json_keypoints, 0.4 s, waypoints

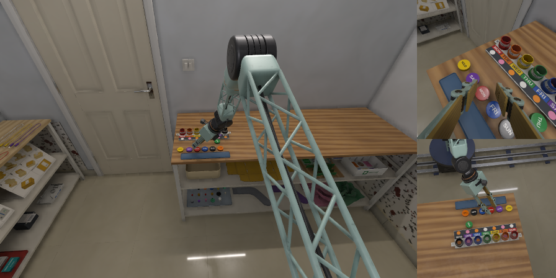R 1039 214 60, 40 42 -82, 73 -68 1, 50. Camera 66 205 870, 78 -5 -62, -6 -100 0
{"arm": {"points": [991.3, 163.6, 157.7, 1013.1, 237.8, 59.5, 1064.7, 189.9, 59.9]}}

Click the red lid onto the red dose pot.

{"arm": {"points": [986.3, 169.2, 151.5, 1007.8, 243.5, 53.2, 1059.3, 195.5, 53.4]}}
